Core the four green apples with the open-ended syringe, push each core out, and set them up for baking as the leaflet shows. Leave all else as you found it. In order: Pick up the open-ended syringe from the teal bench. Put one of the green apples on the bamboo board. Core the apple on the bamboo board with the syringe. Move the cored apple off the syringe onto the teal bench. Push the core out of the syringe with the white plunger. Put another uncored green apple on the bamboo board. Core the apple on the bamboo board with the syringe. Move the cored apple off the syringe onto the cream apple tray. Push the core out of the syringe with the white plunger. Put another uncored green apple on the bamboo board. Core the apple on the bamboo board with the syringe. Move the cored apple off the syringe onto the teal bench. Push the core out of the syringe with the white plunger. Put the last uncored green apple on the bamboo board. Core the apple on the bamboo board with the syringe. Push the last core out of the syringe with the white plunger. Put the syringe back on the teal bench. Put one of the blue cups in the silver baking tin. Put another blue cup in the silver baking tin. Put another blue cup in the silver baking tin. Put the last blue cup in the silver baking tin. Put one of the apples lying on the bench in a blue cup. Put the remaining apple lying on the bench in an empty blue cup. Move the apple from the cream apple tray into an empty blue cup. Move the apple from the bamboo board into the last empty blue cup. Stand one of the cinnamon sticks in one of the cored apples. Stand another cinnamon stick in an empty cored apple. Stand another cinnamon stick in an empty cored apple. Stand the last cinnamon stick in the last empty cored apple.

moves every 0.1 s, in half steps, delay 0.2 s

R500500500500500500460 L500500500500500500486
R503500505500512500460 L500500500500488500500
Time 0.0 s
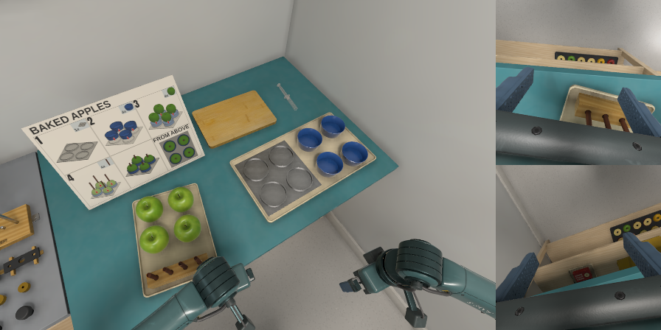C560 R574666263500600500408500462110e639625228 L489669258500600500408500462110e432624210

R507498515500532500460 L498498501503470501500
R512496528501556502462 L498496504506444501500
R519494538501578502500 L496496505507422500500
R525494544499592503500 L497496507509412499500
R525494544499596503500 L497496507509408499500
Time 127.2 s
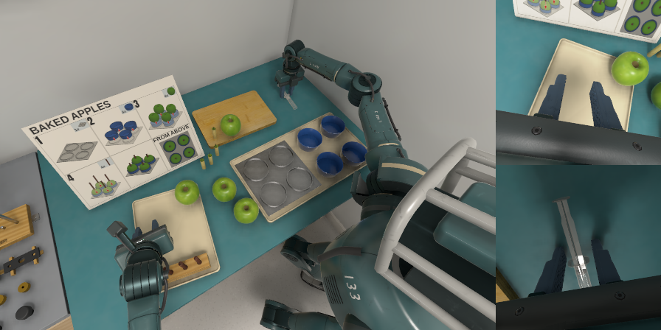C560 R548695451500600500591500541034e596634393 L437662295468569565589500545032e479622188

R495396496
R493386488497500499540
R477394463497500499540
R460418431500502500540e516468495
R448452405500502500540 Le501494502
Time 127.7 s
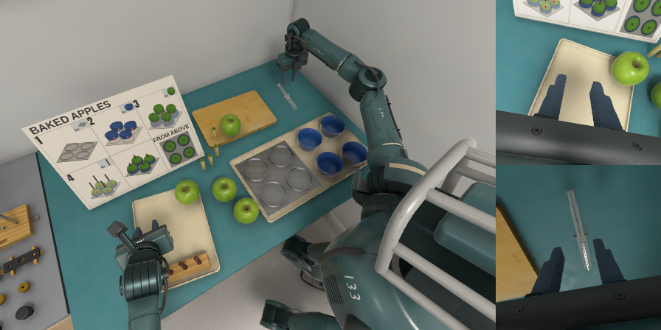C560 R547672450500600500591500541043e595629393 L437662295468569565589500545032e479622188

R443482392500500500540
R437498386499500498540
R436502384497502499535
R436502384
R439502390
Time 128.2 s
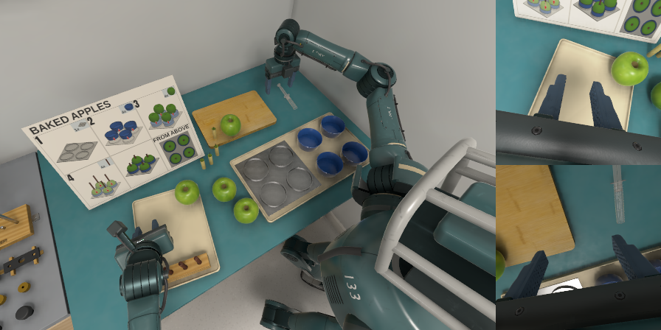C560 R533663423500600501592499540088e600625392 L437661295468569565589500545032e479622188

R449502407
R461502430
R479502461
R492502486498500501500
hold
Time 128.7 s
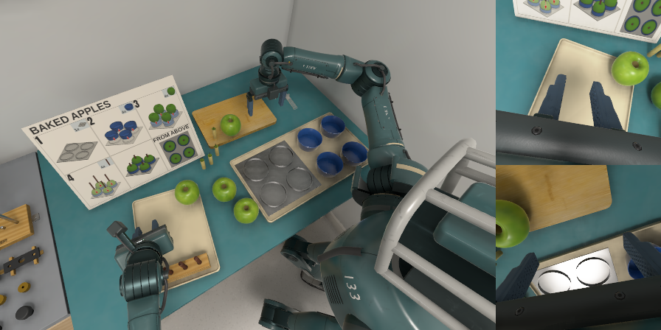C560 R521663399501600500592499540110e594623392 L437662295468569565589500545032e479622188

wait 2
B500502496
B501506490
B502511483
B503515477
B503519471
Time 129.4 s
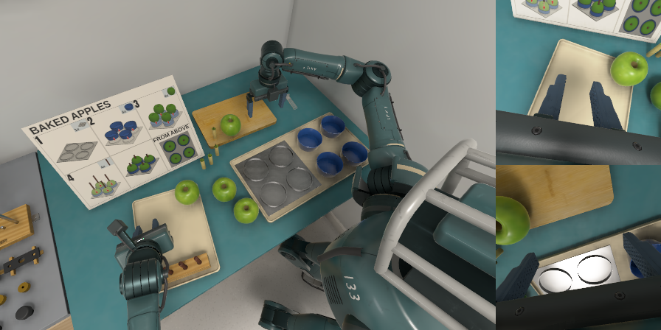C560 R522664398500600500592500538110e595622391 L437662296468569565590500544032e478622189

B504523465
B505526459
B506529454
B506531449
B507534446
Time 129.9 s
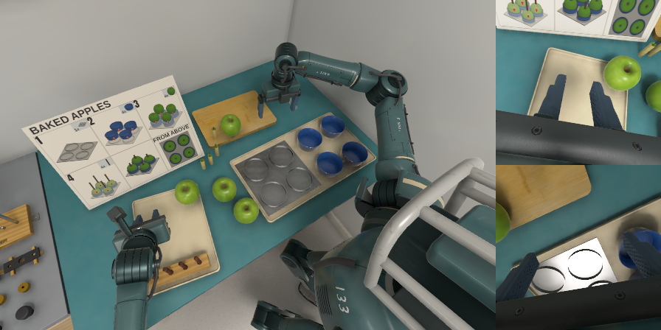C560 R532664396500600500596500527110e604622380 L436662303476569568594500533032e464622193

B507536443
B508537441
B508538440
B508538439
B508538439
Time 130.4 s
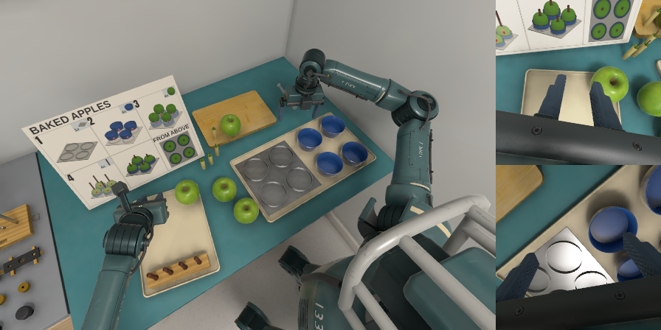C560 R550664389500600500600500507110e617623358 L437662318491569572599500513032e442622204

B508538440
B507537442
B507535444
B507532448
B506530452
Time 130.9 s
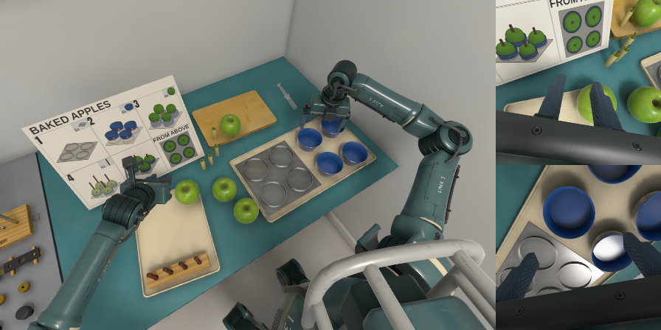C560 R569664375500600500599500483110e627623327 L442662334508569572599500489032e418622224

B505528456
B504524461
B504520467
L501500502498500501500 B503517473
B502513480
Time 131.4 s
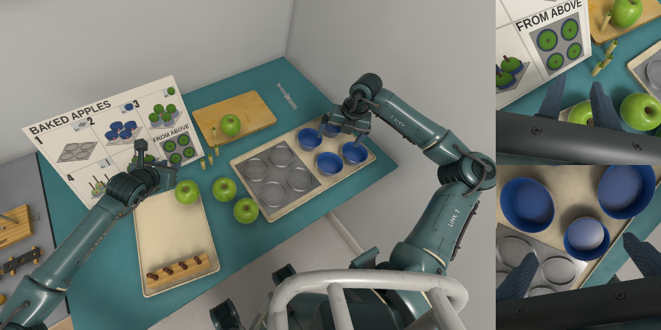C560 R579664365500600500595500468110e629623311 L447662344519569570596500474032e408622236

B501509487
B501504494
L500500500
hold
hold
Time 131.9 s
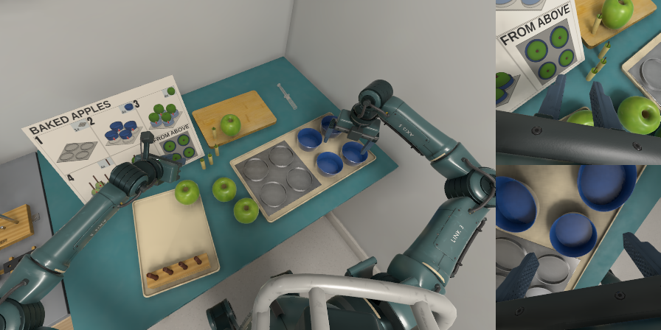C560 R582664360500600500592500462110e629622303 L450662348523570568594500467032e404621244

hold
R478512490
R461526482
R470542486
R490548495
